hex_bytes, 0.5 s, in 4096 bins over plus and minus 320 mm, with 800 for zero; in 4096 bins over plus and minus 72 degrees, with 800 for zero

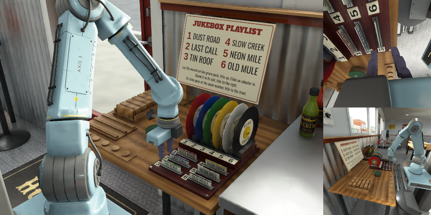R 6 563 857, 0 100 -1, -64 0 -77, 29. Base. Camera 647, -1 44 90, 100 3 0

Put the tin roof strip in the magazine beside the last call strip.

5E17986918047FF75A600800800800
